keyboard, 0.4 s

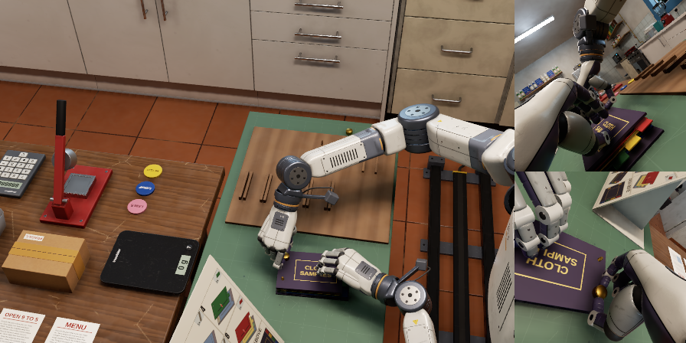R 14 1278 980, 0 100 1, -41 1 -91, 7, tips 18 32 106, 19 61 107, 6 45 63, -10 43 56, -22 41 51. L 125 1255 934, -56 71 42, 56 70 -44, 14, tips 14 -33 123, 21 -62 126, 4 -62 125, -12 -63 122, -28 -65 109. Base. Camera 1304, -3 71 71, 100 4 0

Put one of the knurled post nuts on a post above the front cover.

R> d2 f1 w2 e34 x7 L> z27
